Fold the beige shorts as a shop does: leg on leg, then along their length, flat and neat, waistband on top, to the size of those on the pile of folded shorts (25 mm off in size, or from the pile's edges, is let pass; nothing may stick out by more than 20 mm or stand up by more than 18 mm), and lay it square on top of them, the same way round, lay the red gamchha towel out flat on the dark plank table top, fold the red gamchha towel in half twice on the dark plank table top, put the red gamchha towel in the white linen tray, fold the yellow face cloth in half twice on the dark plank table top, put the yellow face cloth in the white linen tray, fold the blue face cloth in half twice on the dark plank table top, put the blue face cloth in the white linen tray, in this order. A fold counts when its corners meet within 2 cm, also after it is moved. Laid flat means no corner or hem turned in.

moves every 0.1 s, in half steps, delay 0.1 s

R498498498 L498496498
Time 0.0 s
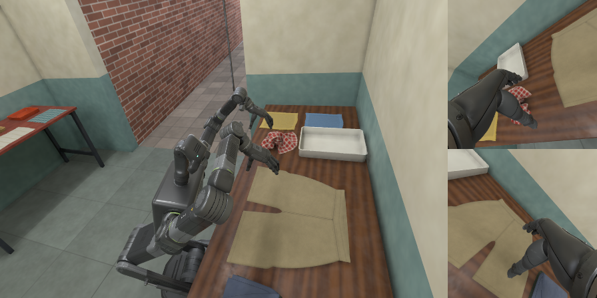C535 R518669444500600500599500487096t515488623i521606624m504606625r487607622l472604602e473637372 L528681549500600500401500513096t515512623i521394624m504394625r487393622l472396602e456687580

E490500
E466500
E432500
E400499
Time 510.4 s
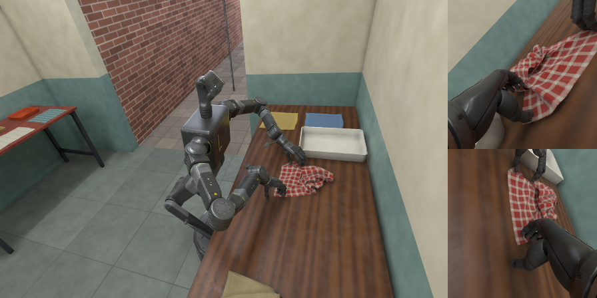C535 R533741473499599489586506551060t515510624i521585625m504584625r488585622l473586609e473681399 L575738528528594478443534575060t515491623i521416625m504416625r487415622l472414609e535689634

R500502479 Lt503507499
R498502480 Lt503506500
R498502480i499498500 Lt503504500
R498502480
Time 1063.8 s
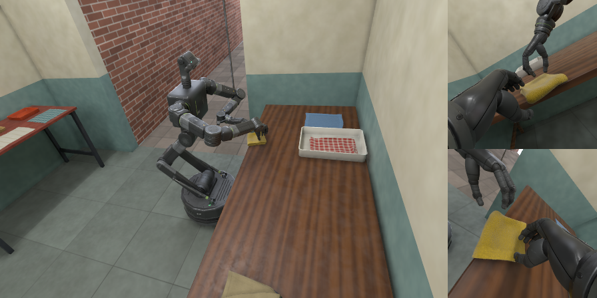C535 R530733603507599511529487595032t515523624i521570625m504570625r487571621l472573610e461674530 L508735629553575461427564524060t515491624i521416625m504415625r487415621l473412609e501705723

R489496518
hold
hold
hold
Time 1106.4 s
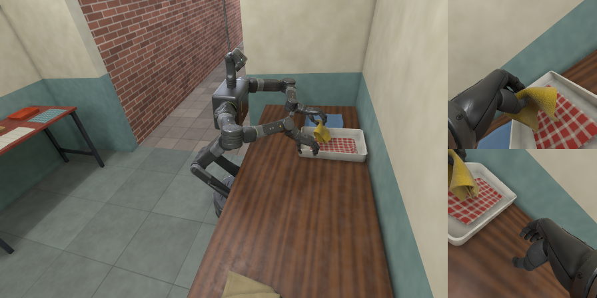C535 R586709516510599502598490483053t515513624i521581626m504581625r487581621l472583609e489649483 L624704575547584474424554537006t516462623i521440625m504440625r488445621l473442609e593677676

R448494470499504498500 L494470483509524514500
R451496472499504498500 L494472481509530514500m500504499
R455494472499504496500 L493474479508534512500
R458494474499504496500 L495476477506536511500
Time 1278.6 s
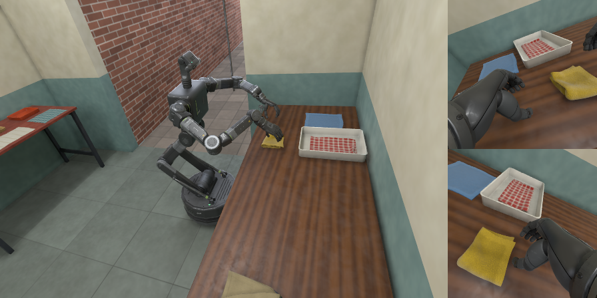C535 R551719579510596527592502460054t514512624i521581625m504582625r487582621l473584610e458695536 L557719645504591459406517530052t515487624i521419625m504419625r487419622l472418609e499684745

R496502520491514503500e521490518 L444504523492500477500r500501500
R497502522491516503500 L438506516492500477500t501495500i500503500m500502500r500501500
R495504523491518505500t500501500l500499500 L435508515492500477500t500499500i500501500l500501500
R496506527491522505500 L433514514492500477500t500496500i500502500m500502500
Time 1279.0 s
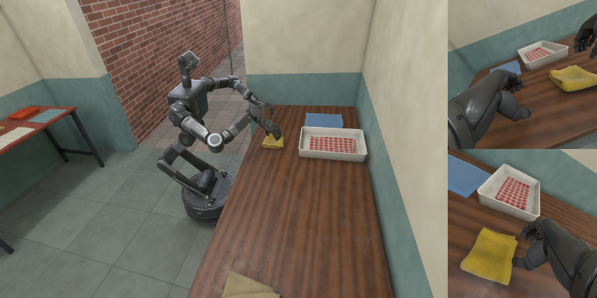C535 R551720583511598519588500452053t515513624i521581625m504581625r487581621l473584610e461694540 L547720651518587454410534528049t515485624i521421625m504421625r487420622l473418609e490685754

R498508526489524506500 L433514514492502475500t500501500i500501500m500501500r500501500
R498508526490526508500 L432518512492502475500
R497510524492528507500r500499500 L434520509492502475500t500501500e461512521
R497510524494528506500i500499500m500499500 L437520506492500475500
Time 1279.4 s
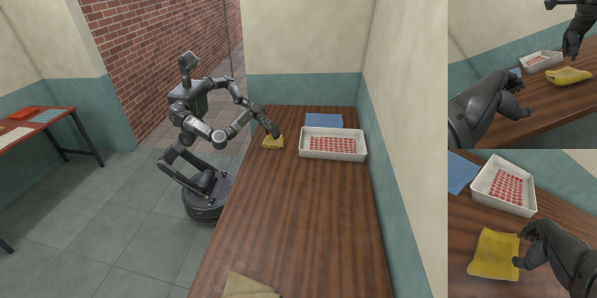C535 R551722588509599511579500438052t515514624i521581625m504581625r487581621l473583610e467693547 L535723654532580450417549526047t515484624i521422625m504422625r487421622l473419609e480688761

R497512524492528507500 L441522505491500473500r500501500l500501500
R497510522492526509500 L446522501491500473500
R497510522494526508500 L451524499491502473500
R497510518494524506500 L458524495492502475500
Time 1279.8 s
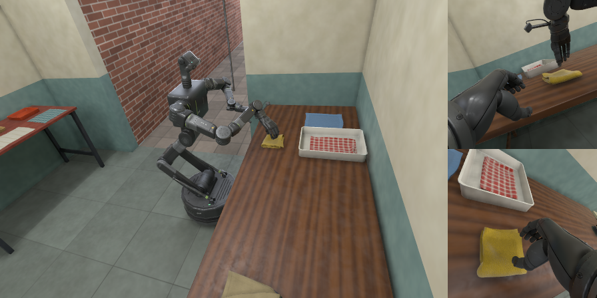C535 R550725592505600505566500424052t515514624i521580625m504580625r487580622l473583610e473693557 L523728655545571445427564523047t515484624i521422625m504422625r488422622l473419609e473692763

R497514518494522506500 L461524492492500475500
R497514516496522506500 L463526485492500475500
R496516514496522508500 L466530480491500473500
R496516514496522508500e514484537 L468532475491500473500
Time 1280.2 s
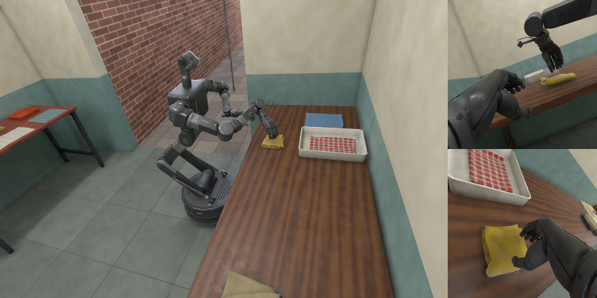C535 R550727596501600500553500415052t515514624i521580625m504580625r487580622l473583610e476693566 L516732653555559441438577519047t515484624i521422625m504422625r488422622l473420609e468701761

R497516511496520508500e515476533 L470532472492500475500
R499512509497518505500e513476525 L475528475495502478500
R497510505499514503500e509486520 L482522478497502484500
L491510486
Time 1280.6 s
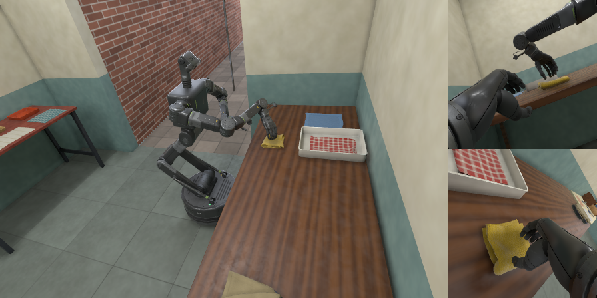C535 R550731598496600498540500408052t515514624i521580625m504580625r487580622l473583610e479689573 L511738648564546438452587515047t515484624i521422625m504422625r488422622l473420609e463712755

R498500501 L496502493499500496500
hold
hold
hold
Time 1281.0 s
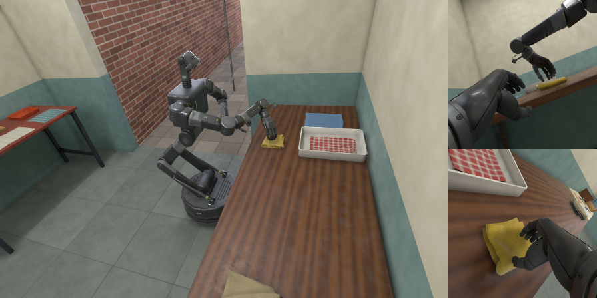C535 R549732599496600498537500407052t515514624i521580625m504580625r487580622l473583610e480689574 L510740647565542437456589514047t515484624i521422625m504422625r488422622l473420609e463715754

hold
hold
R499498496
L499498496
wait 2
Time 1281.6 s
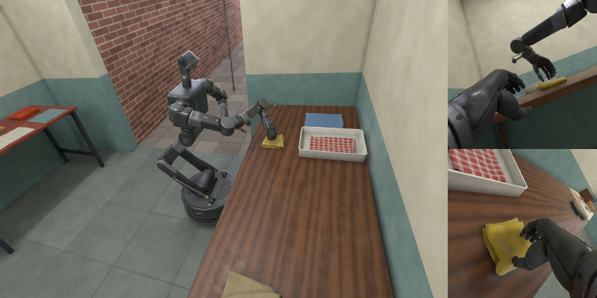C535 R550732599496600498537500407052t515514624i521580625m504580625r487580622l473583610e480689574 L510740647565543437456589514047t515484624i521422625m504422625r488422622l473420609e463715754

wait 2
R497500499
R497504499e502492499
R497508499e504488499
R499508498e504488499
